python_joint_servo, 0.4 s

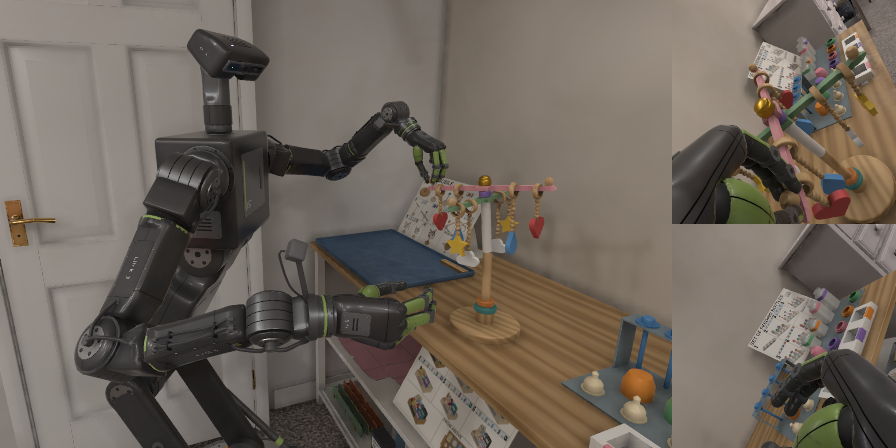R joints -16 39 31 115 93 -34 51, 461 -372 1100, 57 82 0, 82 -57 -8, 30, tips 15 24 125, 24 69 126, 6 69 125, -10 40 66, -22 39 59. L joints 70 52 -39 102 79 -78 1, 533 226 1178, 18 -9 -98, -76 62 -20, 8, tips 16 -35 123, 24 -57 125, 7 -59 124, -10 -43 56, -22 -42 51. Torso joints 475. Base. Camera 421 -1015 1383, -12 96 -27, 99 12 0
right.servo_j([-0.284, 0.678, 0.541, 2.001, 1.620, -0.600, 0.883])
right.gripper.move(0.030)
right.move_thumb(0.015, 0.024, 0.125)
right.move_index(0.024, 0.069, 0.126)
right.move_middle(0.006, 0.069, 0.125)
right.move_ring(-0.010, 0.040, 0.066)
right.move_little(-0.022, 0.039, 0.059)
left.servo_j([1.219, 0.916, -0.676, 1.779, 1.385, -1.362, 0.023])
left.gripper.move(0.008)
left.move_thumb(0.016, -0.035, 0.123)
left.move_index(0.024, -0.057, 0.125)
left.move_middle(0.007, -0.059, 0.124)
left.move_ring(-0.010, -0.043, 0.056)
left.move_little(-0.022, -0.042, 0.051)
torso.move(0.475)
base.move(0.000, 0.000, 0.000)

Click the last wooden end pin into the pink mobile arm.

right.servo_j([-0.284, 0.679, 0.540, 2.000, 1.619, -0.600, 0.884])
right.move_thumb(0.015, 0.025, 0.125)
right.move_index(0.024, 0.070, 0.125)
right.move_ring(-0.010, 0.040, 0.065)
right.move_little(-0.022, 0.039, 0.060)
left.servo_j([1.203, 0.917, -0.672, 1.768, 1.403, -1.353, 0.009])
left.gripper.move(0.000)
left.move_thumb(0.017, -0.057, 0.115)
left.move_index(0.023, -0.051, 0.123)
left.move_middle(0.005, -0.046, 0.118)
